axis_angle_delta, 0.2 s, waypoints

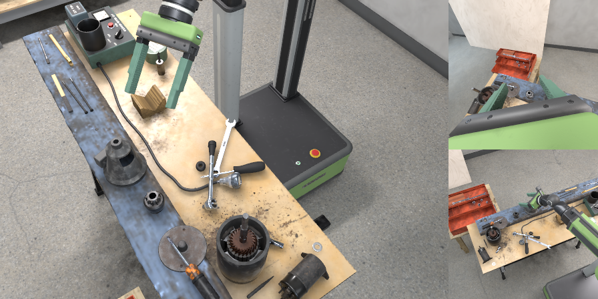R 325 -689 369, 39 -64 -67, -85 -52 0, 80. Camera 843 -859 916, -49 32 -81, 54 84 0

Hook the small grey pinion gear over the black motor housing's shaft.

position: 0.0 0.0 -2.8
